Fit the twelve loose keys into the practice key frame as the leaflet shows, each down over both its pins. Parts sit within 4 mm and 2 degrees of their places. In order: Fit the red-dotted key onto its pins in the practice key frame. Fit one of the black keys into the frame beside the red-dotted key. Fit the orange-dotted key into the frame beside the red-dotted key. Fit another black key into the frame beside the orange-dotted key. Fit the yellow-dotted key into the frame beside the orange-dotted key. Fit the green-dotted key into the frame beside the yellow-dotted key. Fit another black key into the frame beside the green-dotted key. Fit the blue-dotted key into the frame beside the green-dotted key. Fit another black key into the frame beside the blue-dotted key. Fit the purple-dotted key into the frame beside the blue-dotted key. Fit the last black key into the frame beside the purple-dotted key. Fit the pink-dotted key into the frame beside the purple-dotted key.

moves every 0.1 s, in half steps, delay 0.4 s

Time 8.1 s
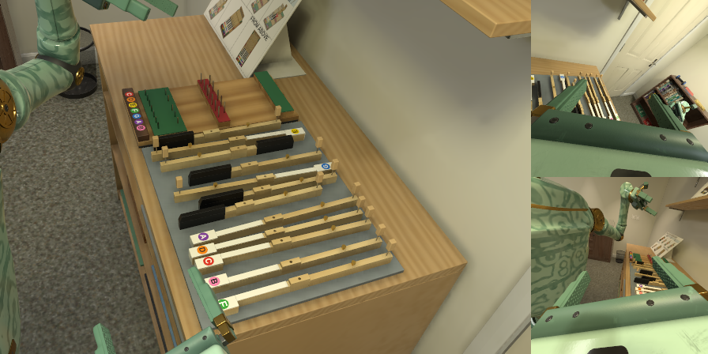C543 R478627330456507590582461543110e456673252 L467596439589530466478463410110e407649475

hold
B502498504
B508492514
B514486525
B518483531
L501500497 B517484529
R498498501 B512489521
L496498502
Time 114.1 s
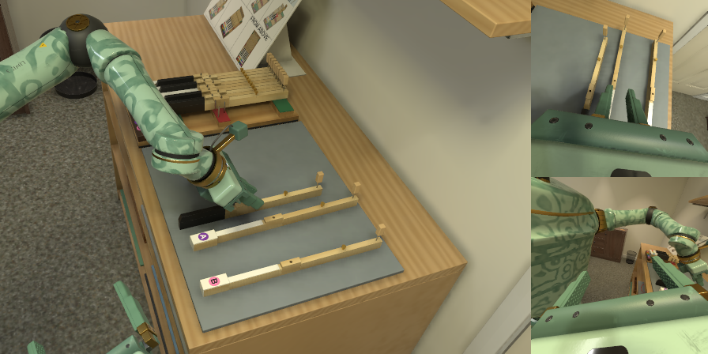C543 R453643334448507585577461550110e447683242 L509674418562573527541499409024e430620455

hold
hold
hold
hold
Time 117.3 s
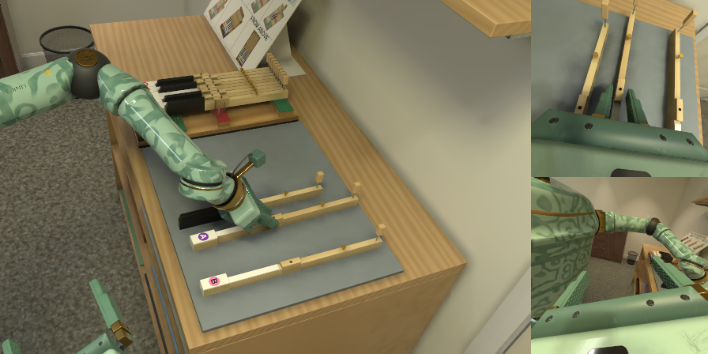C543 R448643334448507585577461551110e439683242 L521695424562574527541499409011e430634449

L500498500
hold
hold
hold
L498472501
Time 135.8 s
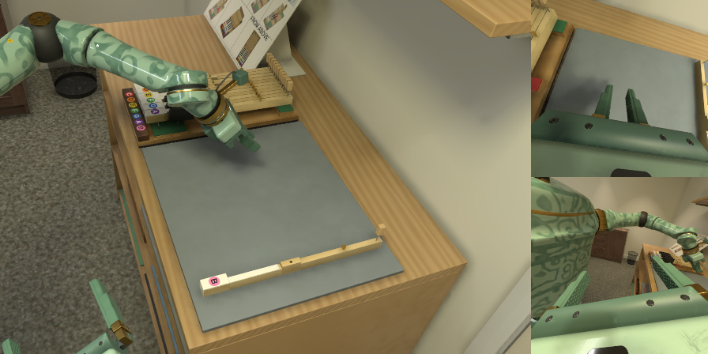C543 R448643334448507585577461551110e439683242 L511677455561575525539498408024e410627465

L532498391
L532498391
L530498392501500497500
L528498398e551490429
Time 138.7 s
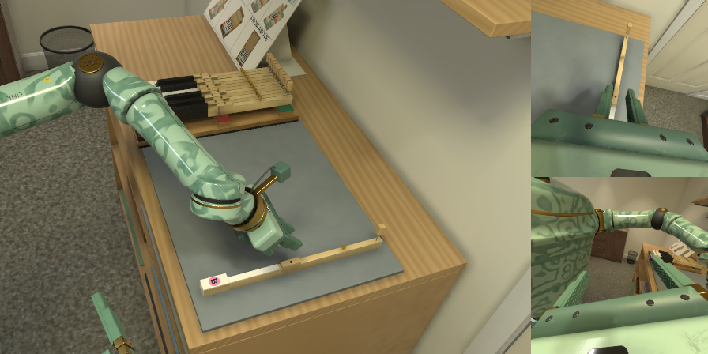C543 R449643329448507585577461551110e441683237 L529678397563574526539499408024e441623429

L498544501
L500540500
L500532500
L497522499
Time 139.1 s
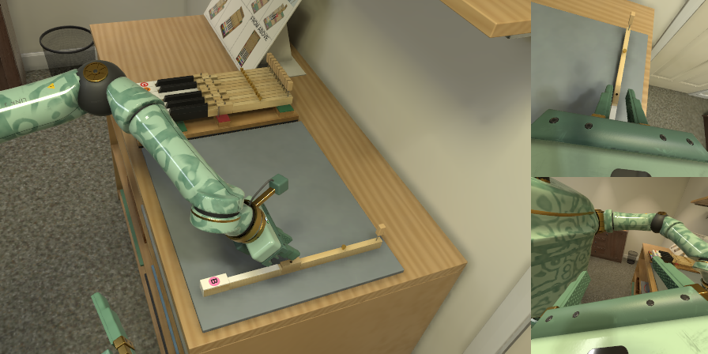C543 R449643329448507585577462551110e441683237 L529686397562574526539499408024e442628429

L497514499
L498508501
hold
hold
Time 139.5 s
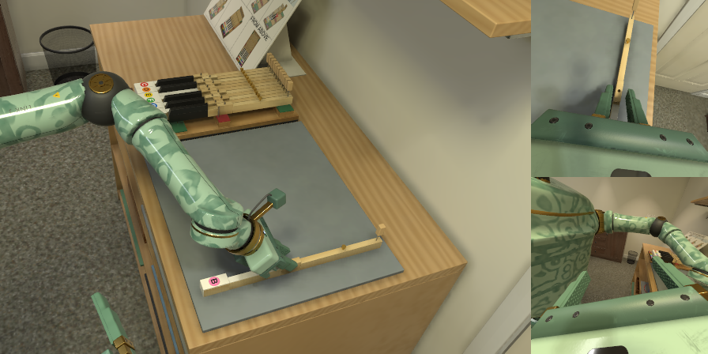C543 R449643329448507585577462551110e441683237 L529694397562574526539499408024e443632429

L499498498500500500476
hold
hold
L498498501
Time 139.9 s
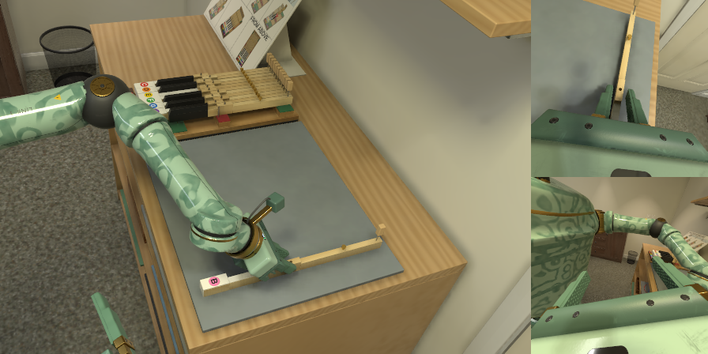C543 R449643329448507585577462551110e441683237 L529695397562574526539499408024e443633429

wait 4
L500472500
L500444500
L498416501
L495406507
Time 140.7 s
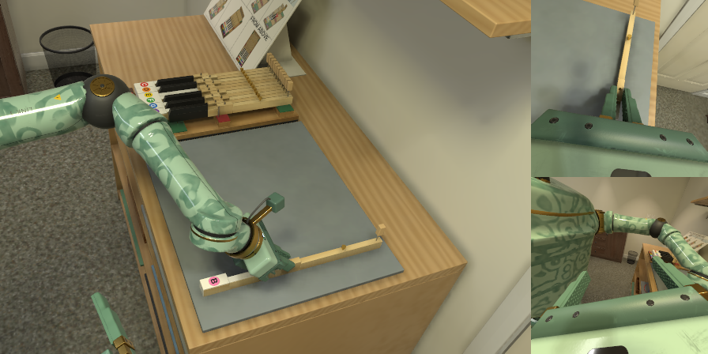C543 R449643329448507585577462551110e441683237 L529695397562574526539499408011e443633429

L487408531
L477426559
L466456583501500497500e448474565
L462480596e444488570
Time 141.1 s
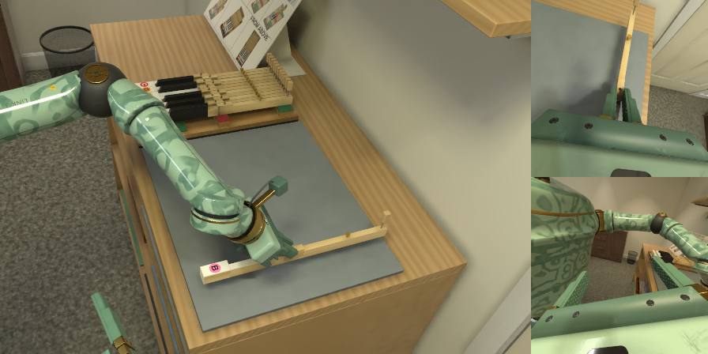C543 R449643329448507585577462551110e441683237 L529682397562574525539499408011e442627429

L458496602
L458500602
L458500602
L459500600
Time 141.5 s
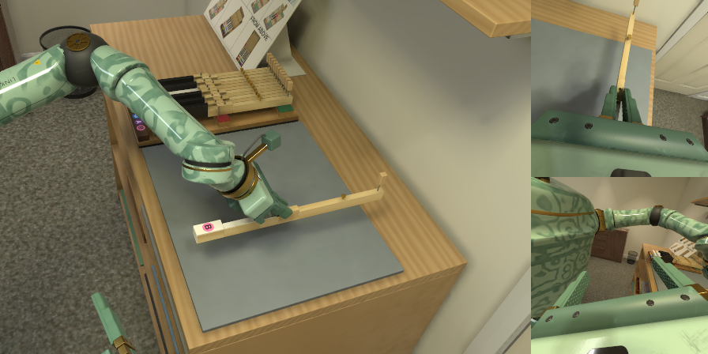C543 R449643329448507585577461550110e441683237 L523670410563573525538499408011e434619438

L459500600501500497500
L459500600e431512545
L460500602e430512538
L460500602502498499500
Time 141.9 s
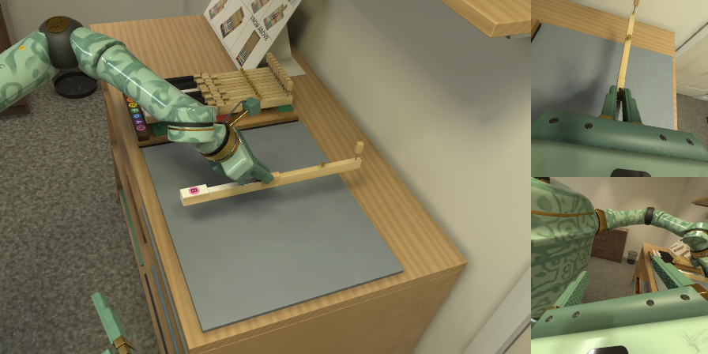C543 R449643329448507585577461550110e441683237 L514670434563573525538499408011e417622456

L458500602
L458502602
L459500600
L457498601
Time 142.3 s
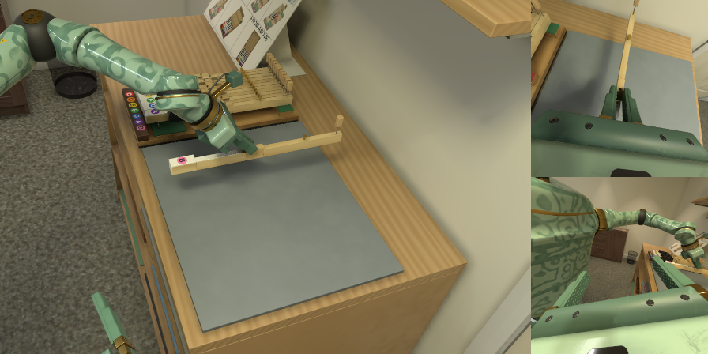C543 R449643329448507585577461550110e440682237 L506670455565572525538498408011e403625465

L457498601501498497500
L458500602
L461504599
L464510591502500499500
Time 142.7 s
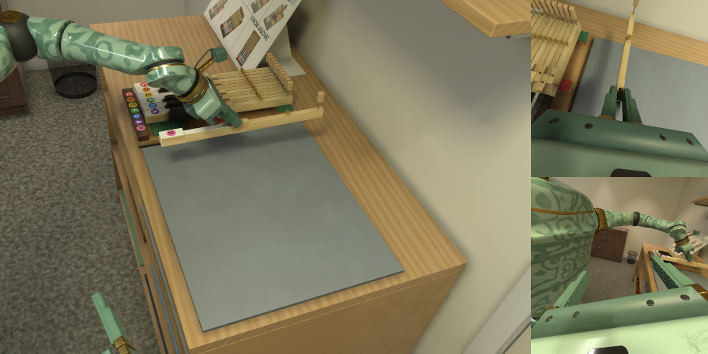C543 R449643329448507585577462550110e440682237 L499671474565572526538499408011e393629469

L471520567
L480526544
L489518519
hold
